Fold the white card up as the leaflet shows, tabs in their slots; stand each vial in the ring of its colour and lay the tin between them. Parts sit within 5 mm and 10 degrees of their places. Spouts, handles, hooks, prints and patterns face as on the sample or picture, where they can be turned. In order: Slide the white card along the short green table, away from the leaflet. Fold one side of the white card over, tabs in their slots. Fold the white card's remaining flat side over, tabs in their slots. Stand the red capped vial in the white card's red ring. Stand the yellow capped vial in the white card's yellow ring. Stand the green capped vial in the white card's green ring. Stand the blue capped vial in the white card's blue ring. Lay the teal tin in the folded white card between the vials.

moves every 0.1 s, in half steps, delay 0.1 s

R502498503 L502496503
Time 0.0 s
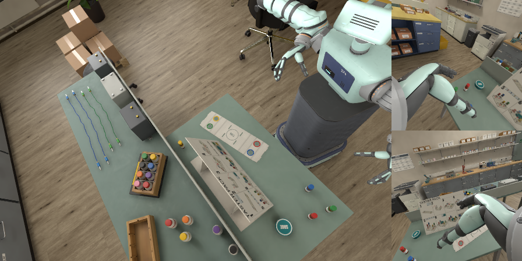C561 R559673383501556417400499498081t513490603i518589604m503590605e553661487 L606705301418557496478476595081t513510603i518411604m503411605e703702307

Lm500501500
Li498500500m500516499
Li496500500m500537488
Li496500500m501547468
Li497500500m502535463
hold
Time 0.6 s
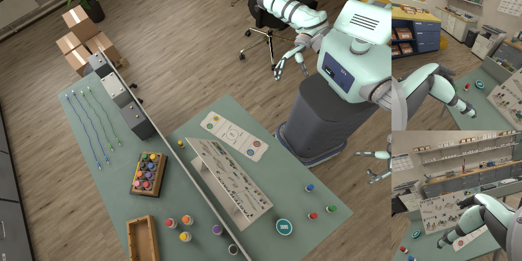C561 R559673383501556417400499498081t513490603i518589604m503590605e553660487 L607705301418557496478476595065t513510603i514411604m504455584e703703307

hold
Lm500501494
Lm500500496
Rm500499500 Lm500500497
Ri498500500m500484499
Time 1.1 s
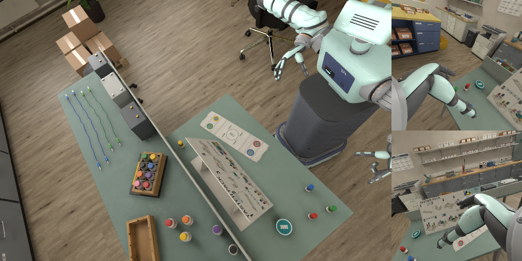C561 R559673383501556417400499498081t513490603i518589604m503590605e553660487 L607705301418557496478476595061t513511603i513411604m505464563e703703307

Ri496500500m500463488
Ri496500500m501453468
Ri497500500m502465463
hold
hold
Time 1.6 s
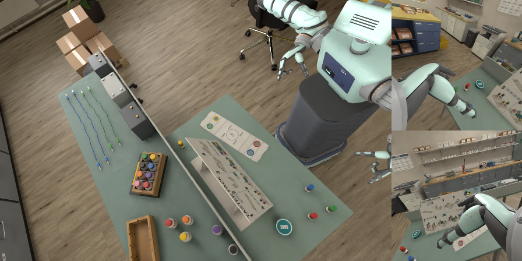C561 R559673383501556417400499498062t513490603i513589604m505538572e553660487 L607705301418557496478476595061t513511603i513411604m505464563e703703307

Rm500499494
Rm500500496
Rm500500497 B500498501
B501493505
R499496506 B501486511
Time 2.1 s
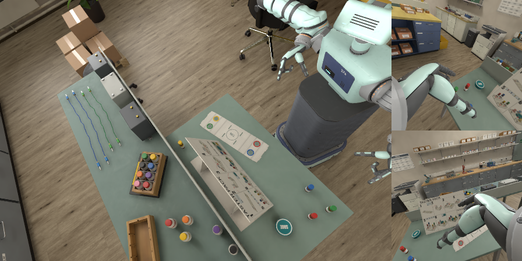C561 R559673383501556417400499498061t513489603i513589604m505537563e552660487 L607706301418557496478476594061t513511603i513411604m505464563e703703307

B502478516
L497494510 B503471520
B504465525
R499498506 B504459530
B505454534
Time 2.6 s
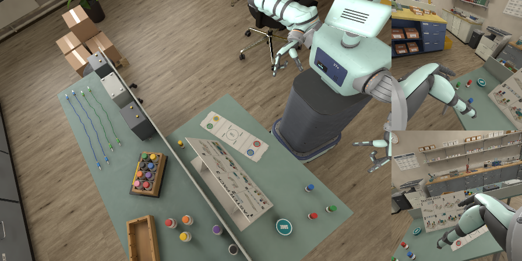C561 R555673391509556418401499489061t513489603i513589604m505536563e539661494 L610705313419557488469476592061t513511603i513411604m505464563e705702328

B506449537
B506444540
B507440544
B508436546
B508434548
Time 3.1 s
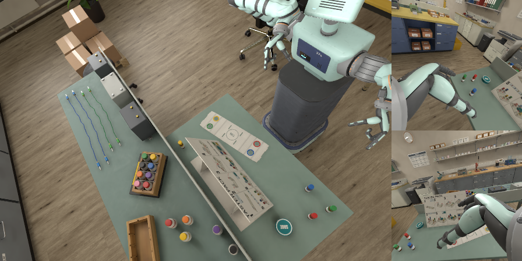C561 R548672402520556420403499475061t513489603i513589604m505536563e520661500 L613705333421557477457476587061t513511603i513411604m505464563e705702357

B508432549
B509430550
B509430551
B509431551
B509432550
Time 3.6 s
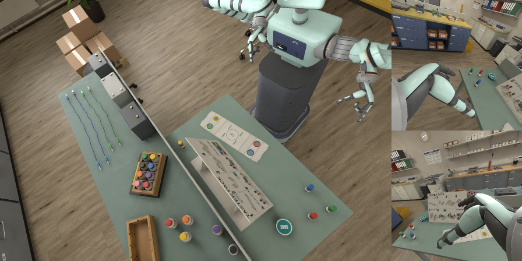C561 R535672415536556425410499456061t513489603i513589604m505536563e489661506 L612705361428557462441476577061t513511603i513411604m505464563e699702401

B508434548
B508436547
B508438545
B507442542
B506447538
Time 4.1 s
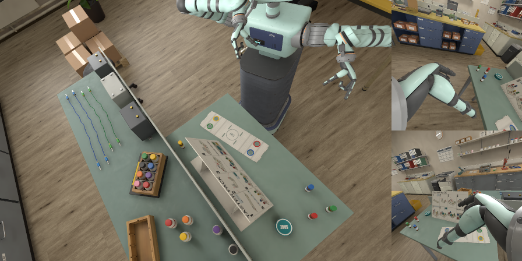C561 R521672425549556433419499441061t513489603i513589604m505536563e459661506 L607705385436557449428476565061t513511603i513411604m505464563e684702442

B505452534
B504457531
B504463527
B503470522
B502477517
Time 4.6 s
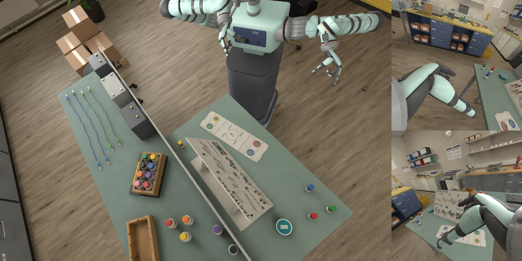C561 R510672430557556439427499431061t513489603i513589604m505536563e438661503 L601705402442557442420476555061t513511603i513411604m505464563e670702469

B502483512
B501490507
hold
hold
R490504490505502494500 L499498498504502512500t500499500i500501500
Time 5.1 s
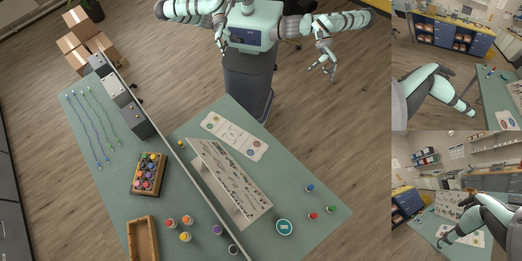C561 R507673431559556441430499429061t513489603i513589604m505536563e432661501 L599705405444557440418476553061t513511603i513411604m505464563e665702476

R470514480509506483500t500503501i500498501 L486498495510504523500t500495501i500504501
R465522484518512471500t500508501i500492501 L474498492514508535500i500506501
R472524493525516461500t500511501i500489501 L467500490519510545500t500493501i500506501
R481530502531518449500t500512500i500488500 L465504487524512557500t500489502i500511502m500500499
R485534504536522442500t500511500 L464506485527512565500t500497500i500503500
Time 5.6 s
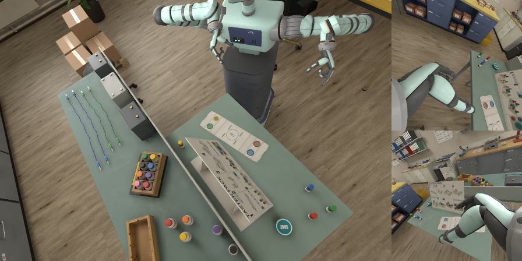C561 R502678427567549444427529439046t513499605i513578606m505536563e427667500 L593706403425544451434445552050t513504605i513418605m505464563e664707474

R485536504541524441500t500512500i500492499 L461506485529512568500t500494501i500507501
R482538503542524443500t500514500i500488500 L461508485530510570500t500483500i500517500m500500498
R479536506543526445500t500512500i500487500 L459512486532508571500t500501499i500497499m500500501
R480534507546528445500t500510500i500488500 L458514487532508571500t500506499m500500501
R482534509547528446500t500507500i500495500 L459516489533506570500i500489499
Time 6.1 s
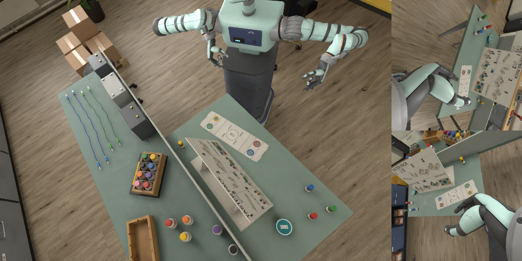C561 R497688428575531442449583478020t513517605i513562605m505536563e421679498 L581708398406497466491406533035t513494605i513428606m505464562e663721469

R482534509548526448500t500502500i500496500 L457518490535506569500
R480532510550526450500t500501499 L457522490536504568500
R480532510552526450500t500511497i501487497m500500498 L456524491540504565500
R480530510554526452500t500503499i500497499m500500499 L455522494541504564500
R480528513556526455500t501511497i501490497m500500498 L457522493543504563500
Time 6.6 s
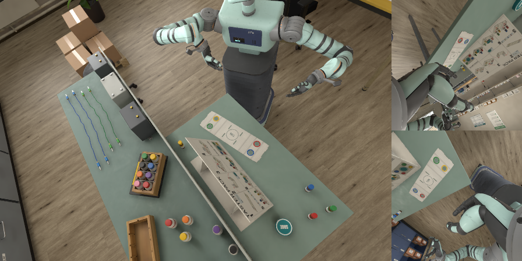C561 R492698429573524435497595532006t513526603i514551604m505536562e417693497 L570713394422452459553415499047t513501605i513421605m505464562e654745465

R478526514557524456500t500495502i499506502m500500501 L457522493546504560500
R477526513557522456500i499506502 L455520494548504559500
R476526511559520458500 L455518494551504557500
R474524512561518458500 L457518493552504556500
R472524513563516460500t500499500 L457518493554504552500
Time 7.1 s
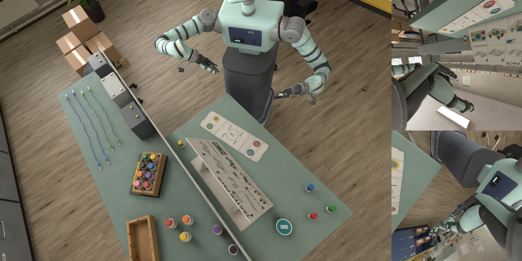C561 R486706432569532435543555572011t513522605i513556606m505536562e414706500 L558719390454440435589468468047t513501605i513421605m505464562e636768466

R475522514558512464500 L460514493552504546500
R484510509535506476500 L476506498532502529500
L496500501510500510500
L504498502
R504498502
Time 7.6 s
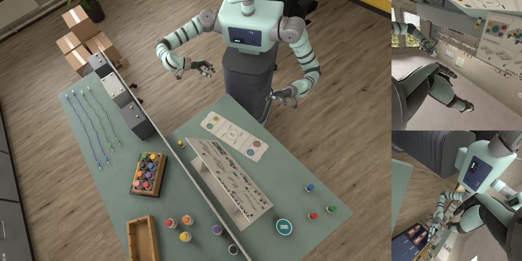C561 R481710434572537442557516581012t513522605i513556606m505536562e413715502 L552722388469451418592505461047t513501605i513421605m505464562e627776468

hold
hold
R500496503 L500496503
L501494504
R501496504
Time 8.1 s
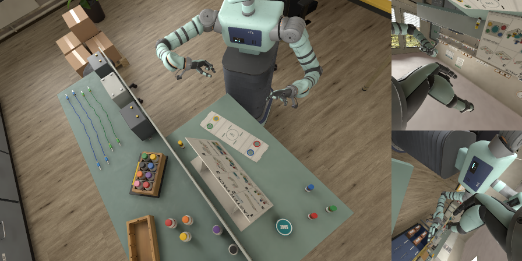C561 R481710434572537442556517581012t513522605i513556606m505536562e413715502 L552722388468451419592505461047t513501605i513421605m505464562e627775467

L500496503
hold
hold
R485508506529504483500 L482504496527502519500
R471518512557508466500 L464510492555504539500
R462522513565506460500 L454510492561508544500e558426431
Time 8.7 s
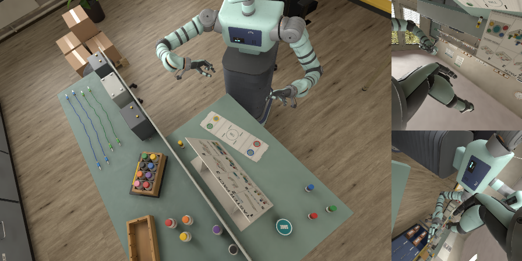C561 R480711435574539444558506581012t513522605i513556606m505536562e412716503 L551723387471457415591514462047t513501605i513421605m505464562e628775466

R460522513565502460500 L457512493564508542500e542420420
R458522514564500459500 L462514486569504538500e511442429
R455522514564496459500 L462516483570504532500e487462437
R451524515563492457500 L459514486572506528500
R449526516562490456500 L459514486574506524500
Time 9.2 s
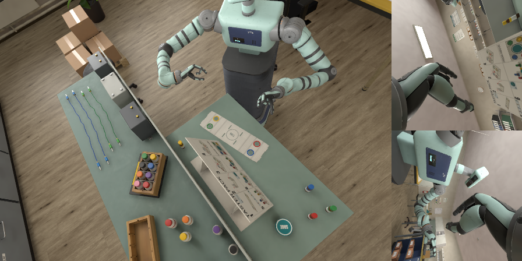C561 R469718439588536468548437561012t513522605i513556606m505536562e412728507 L539729383474506404574565484047t513501605i513421605m505464562e634758448

R445528517559486455500 L457518483575506519500
R441530518558482454500 L455522481576504515500
R437534520555480450500 L454524480577504509500
R434540522551478451500 L451530479578504503500
R434544525545480453500 L450536478579502498500
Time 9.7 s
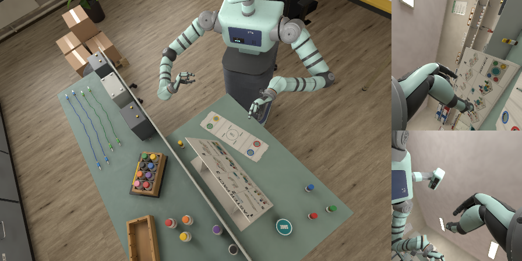C561 R452726444600504494504401516012t513522605i513556606m505536562e415740511 L526737378465563430562571533047t513501605i513421605m505464562e624750432

R438550524538488461500 L449540476577500492500
R447564520528508484500 L447544477573498484500
R458576514520526510500 L446548478570498480500
R472576509513540530500 L453548481560498480500
R485574504507550545500 L461550485548498481500
